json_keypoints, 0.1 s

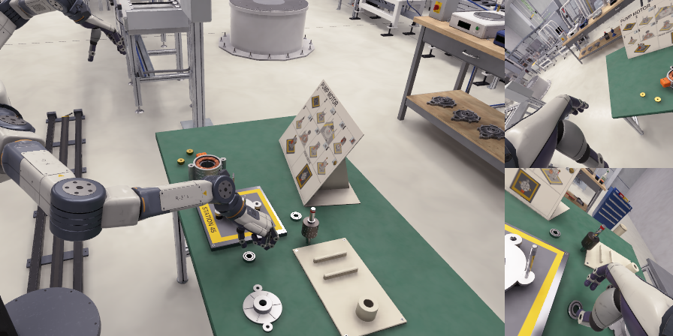R 474 -664 913, 0 0 -100, 76 -65 0, 44, tips 15 17 124, 24 76 125, 6 77 125, -10 40 66, -21 39 60. L 497 85 1225, 0 0 -100, -100 0 0, 96, tips 15 12 123, 21 -106 124, 4 -106 125, -13 -107 122, -28 -104 102. Camera -127 -1220 1714, 60 58 -56, 71 -70 4
{"right": {"points": [474.7, -663.9, 1033.2, 450.1, -643.2, 913.3, 498.7, -684.8, 913.2], "thumb": [15.0, 17.5, 124.4], "index": [23.6, 76.4, 125.3], "middle": [6.2, 76.6, 125.2], "ring": [-9.8, 40.1, 66.3], "little": [-21.5, 38.8, 59.8]}, "left": {"points": [496.8, 85.2, 1345.2, 438.6, 85.0, 1225.3, 554.6, 85.2, 1225.1], "thumb": [15.1, 12.0, 123.1], "index": [21.1, -105.7, 124.2], "middle": [4.0, -106.2, 125.3], "ring": [-12.5, -106.9, 121.5], "little": [-28.1, -104.4, 102.2]}}

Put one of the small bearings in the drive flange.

{"right": {"points": [461.8, -658.3, 1033.2, 437.0, -637.3, 913.3, 486.1, -679.3, 913.2], "thumb": [15.2, 16.9, 124.4], "index": [23.6, 76.7, 125.3], "middle": [6.2, 76.6, 125.1], "ring": [-9.9, 40.1, 66.4], "little": [-21.3, 38.9, 59.7]}, "left": {"points": [495.7, 85.4, 1345.6, 437.6, 85.2, 1225.7, 553.6, 85.5, 1225.6]}}
